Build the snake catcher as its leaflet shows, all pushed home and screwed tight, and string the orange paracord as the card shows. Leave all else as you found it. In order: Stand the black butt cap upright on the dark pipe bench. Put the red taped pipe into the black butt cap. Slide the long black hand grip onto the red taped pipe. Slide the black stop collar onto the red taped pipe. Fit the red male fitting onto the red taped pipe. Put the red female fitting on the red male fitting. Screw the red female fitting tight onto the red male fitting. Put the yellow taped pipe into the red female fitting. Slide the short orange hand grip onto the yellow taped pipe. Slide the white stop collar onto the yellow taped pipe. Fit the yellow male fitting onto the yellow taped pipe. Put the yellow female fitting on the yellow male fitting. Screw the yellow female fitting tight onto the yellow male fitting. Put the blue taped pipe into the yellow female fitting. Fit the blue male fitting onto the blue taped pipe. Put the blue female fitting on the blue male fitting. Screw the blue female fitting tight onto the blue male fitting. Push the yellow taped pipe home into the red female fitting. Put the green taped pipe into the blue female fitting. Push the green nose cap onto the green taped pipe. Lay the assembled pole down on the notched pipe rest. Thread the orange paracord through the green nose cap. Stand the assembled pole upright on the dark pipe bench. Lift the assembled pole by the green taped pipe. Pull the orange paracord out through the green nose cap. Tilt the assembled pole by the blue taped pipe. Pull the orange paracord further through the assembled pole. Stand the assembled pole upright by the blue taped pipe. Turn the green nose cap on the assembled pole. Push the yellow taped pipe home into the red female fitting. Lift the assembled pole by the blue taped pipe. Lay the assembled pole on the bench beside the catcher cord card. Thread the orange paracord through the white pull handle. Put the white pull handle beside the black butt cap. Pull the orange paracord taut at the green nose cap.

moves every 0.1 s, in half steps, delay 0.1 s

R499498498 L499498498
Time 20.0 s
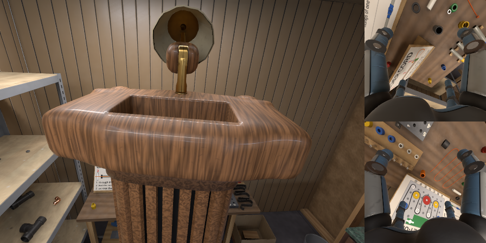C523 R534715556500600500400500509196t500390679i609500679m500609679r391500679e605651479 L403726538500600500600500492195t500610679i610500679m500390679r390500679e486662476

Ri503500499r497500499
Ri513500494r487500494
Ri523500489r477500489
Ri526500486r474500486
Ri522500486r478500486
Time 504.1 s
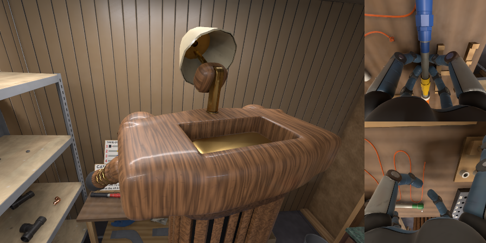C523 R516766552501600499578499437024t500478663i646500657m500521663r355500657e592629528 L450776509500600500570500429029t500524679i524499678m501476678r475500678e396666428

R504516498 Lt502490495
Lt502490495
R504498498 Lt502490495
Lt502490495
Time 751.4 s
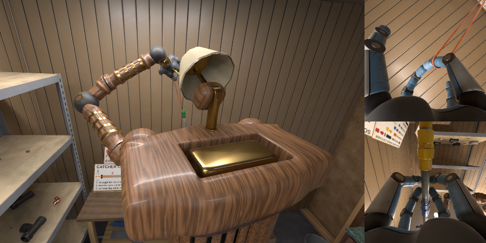C523 R522665538402519494491434426029t500476678i525500678m500525678r476500678e623707460 L494534538533537587504591460000t500507663i615500677m500492663r384500677e389565446

R498500496t501507497e491484491 Le493494503
Rt501507497e489482490 Le493492503
Rt501508496e488478488 Le491490504
Rt501508496e485474487 L498500496e491488504
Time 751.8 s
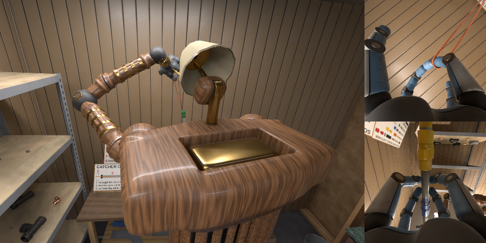C523 R522665538402519495491434426029t500476678i525500678m500525678r476500678e621705457 L494534538533537587504591460000t500507663i615500677m500492663r384500677e388563446

Rt501508496e485472485 Le490488502
Rt501507496e485472485 Le490486502
Rt501507496e485470487 Le491486504
Rt501507497e485468487 Le491488504
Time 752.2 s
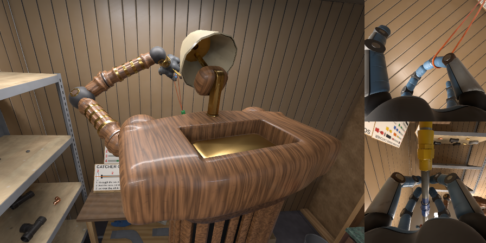C523 R522665537402519495491434426029t500476677i525500678m500525678r476500678e617700452 L494535538533537587504591460000t500507663i615500677m500492663r384500677e386559446

Rt501507497e484468488 Le491486504
Rt501507497e484468488 Le492486501
Rt501508496e486466489 Le492488501
Rt501508496e487466490 Le493486503
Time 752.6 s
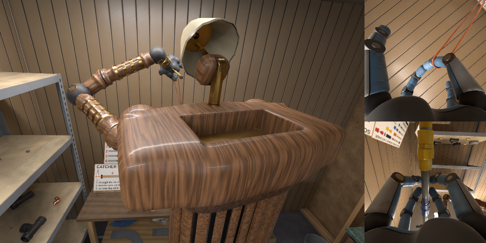C523 R522665538402519495491434426029t500476678i525500678m500525678r476500678e611692447 L494534538533537587504591460000t500507663i615500677m500492663r384500677e383555447

Rt501508496e487466490 Le493488503
Rt501507496i489493494e488466492 L500498496e493488503
Rt501507496e488464492 Le495486502
Rt501507497e489462494 Le495486502
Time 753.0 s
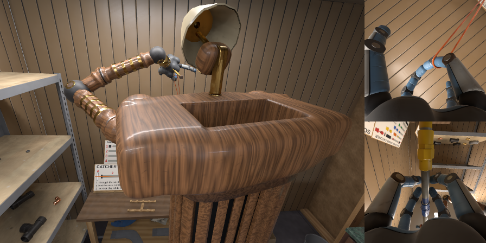C523 R522665538402519495491434426029t500476677i525500678m500525678r476500678e608686444 L494534538533537587504591460000t500507663i615500677m500492663r384500677e382552447

Rt501507497e489462494 Le494486501
R500498496t501507497e491464495 Le495488502
Rt501508496i489494495e495468498 L500496496e496490502
Rt501508497e498474501 Le496492502
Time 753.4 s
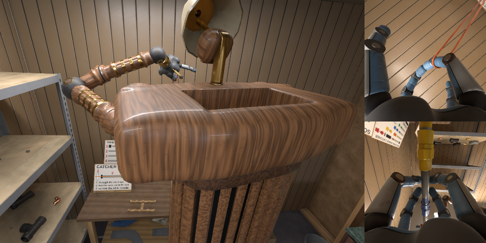C523 R522665538402519495491434426030t500476678i525500678m500524678r476500678e604679441 L494534538533537587504591460000t500507663i615500677m500492663r384500677e380549447

Rt501508497e501478502 Le498496501
R501496497t501507497
Rt502507496e502486505 Le498498501
Rt502508496
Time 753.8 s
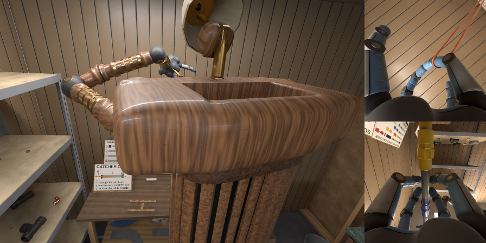C523 R522665538402519495491434426029t500476678i525500678m500525678r476500678e602674440 L494534538533537587504591459000t500507663i615500677m500492663r384500677e379547446

Rt502508496
Rt501507496
Rt501507496
Rt501507496
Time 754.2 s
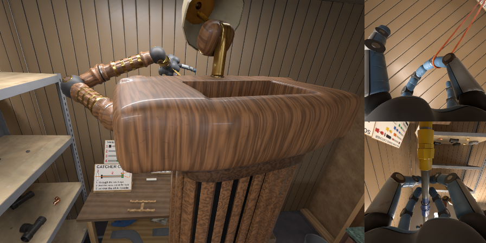C523 R522665538402520494491434426029t500476678i525500678m500525678r476500678e602674440 L494534538533537587504591459000t500507663i615500677m500492663r384500677e379547446

Rt501507496
Rt501507497
Rt501507497
Rt501507497
R503498497t501508496 L499494498
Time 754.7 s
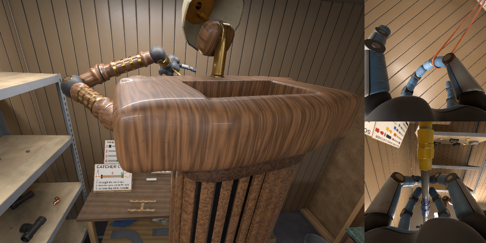C523 R522665538402520495491434426029t500476678i525500678m500524678r476500678e602674440 L494534538533537587504591459000t500507663i615500677m500492663r384500677e379547446

R505498498501498502500t501508496 L496492502
R508498499499496503500t501508496 L495494509
R511498500499496503500t501507496 L492500517
R513498501497496503500t501507496 L491504524499504503500
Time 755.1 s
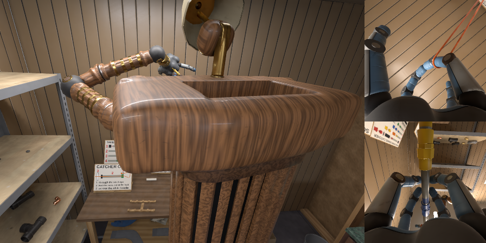C523 R523665538402518493493433426029t500476678i525500678m500525678r476500678e603673441 L493534540533537587504591459000t500507663i615500677m500492663r384500677e379547447

R516496502497494503500t501507497 L492506530499506503500
R519496503497492503500t501507497 L491510535501508502500e497524503
R521496504498492505500t501507497 L491514539503514503500e498526501
R524498505497492508500t501507497 L495518542504518505500
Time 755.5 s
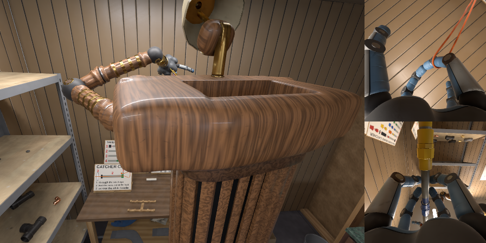C523 R526664539402516487499432427029t500476678i525500678m500524678r476500678e609671445 L491536548537538585500591459000t500507663i615500677m500492663r384500677e379550447

R523498503496492506500t501507497 L499522542504520505500
R526496504498490505500t501507497 L504524542503524507500
R526496504499490507500t501507496i488494494 L508528542504528509500
R527498506497490508500t502507496 L510530542508528508500
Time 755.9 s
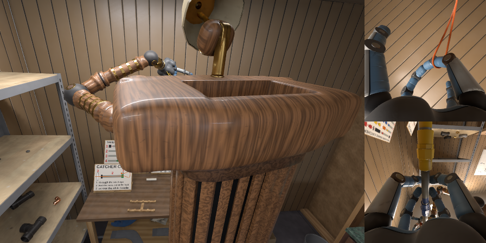C523 R532664540403511480507430429029t500476678i525500678m500524678r476500678e614668450 L492541558549538578488592463000t500507663i615500677m500492663r384500677e379557449

R526500504496490506500t501507496 L509534540510530507500e511542519
R526500504498490505500t501507497 L508538538511532504500e515550519
R523500503499490507500t501507497e525480537 L507542536509532500500
R521500504498492505500t501507497 L506548532509530496500
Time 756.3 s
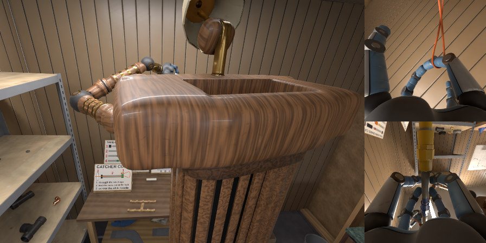C523 R538664542404505473516430431029t500476677i525500678m500525678r476500678e619664456 L495550568565536567476593473000t500507663i615500677m500492663r384500677e382565452

R521498504498492505500t501507497 L503550531508530494500
R519498503498492505500t501507497m493488494 L500556529508528492500
R517500503498492505500t502507497 L498564525508528492500
R513500501500494504500t502507497 L496568519506526489500e549586522
